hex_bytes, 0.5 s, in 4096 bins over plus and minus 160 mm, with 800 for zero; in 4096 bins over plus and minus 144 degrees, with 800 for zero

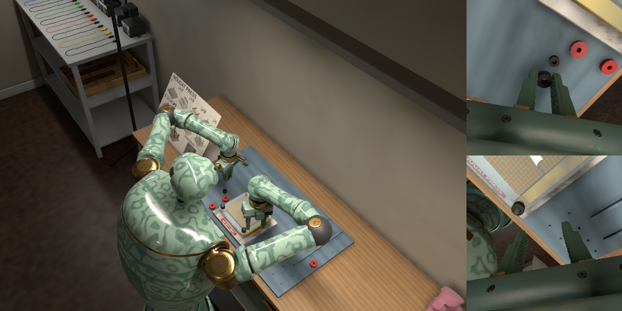R 118 1360 958, -2 99 -11, 98 4 20, 48. L 8 1395 1240, 0 100 1, -62 0 -78, 19. Base. Camera 2354, 2 71 70, 100 -2 0

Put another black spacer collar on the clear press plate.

4DAC2B96A7DF81F55C902CEE83F7A5800800800DEE800800800
